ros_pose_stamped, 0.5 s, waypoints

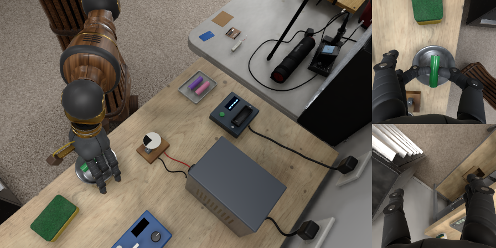R 701 -236 154, 0 0 -100, 0 100 0, 126, tips 0 -75 145, 23 74 147, 0 74 147, -23 74 147. L 741 227 70, 19 -19 -97, -70 -71 0, 12, tips 0 16 129, 23 -78 145, 0 -13 131, -23 -77 146. Camera 973 424 706, -47 7 -88, 6 100 6
right_pose: {position: {x: 0.7008, y: -0.2355, z: 0.1536}, orientation: {x: 0.001, y: -1.000, z: 0.000, w: 0.000}}
right_gripper: {position: 0.1261}
right_thumb: {thumb_x: 0.0000, thumb_y: -0.0753, thumb_z: 0.1451}
right_index: {index_x: 0.0230, index_y: 0.0736, index_z: 0.1467}
right_middle: {middle_x: 0.0000, middle_y: 0.0736, middle_z: 0.1467}
right_ring: {ring_x: -0.0230, ring_y: 0.0736, ring_z: 0.1467}
left_pose: {position: {x: 0.7408, y: 0.2269, z: 0.0703}, orientation: {x: 0.917, y: -0.377, z: 0.122, w: 0.051}}
left_gripper: {position: 0.0116}
left_thumb: {thumb_x: 0.0000, thumb_y: 0.0163, thumb_z: 0.1287}
left_index: {index_x: 0.0230, index_y: -0.0778, index_z: 0.1455}
left_middle: {middle_x: 0.0000, middle_y: -0.0130, middle_z: 0.1310}
left_ring: {ring_x: -0.0230, ring_y: -0.0772, ring_z: 0.1456}

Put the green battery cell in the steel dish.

right_pose: {position: {x: 0.6997, y: -0.2363, z: 0.1535}, orientation: {x: 0.000, y: -1.000, z: 0.000, w: 0.000}}
left_pose: {position: {x: 0.7412, y: 0.2284, z: 0.0413}, orientation: {x: 0.916, y: -0.378, z: 0.122, w: 0.051}}
left_gripper: {position: 0.0000}
left_thumb: {thumb_x: 0.0000, thumb_y: 0.0122, thumb_z: 0.1267}
left_index: {index_x: 0.0230, index_y: -0.0771, index_z: 0.1455}
left_middle: {middle_x: 0.0000, middle_y: -0.0070, middle_z: 0.1278}
left_ring: {ring_x: -0.0230, ring_y: -0.0779, ring_z: 0.1448}
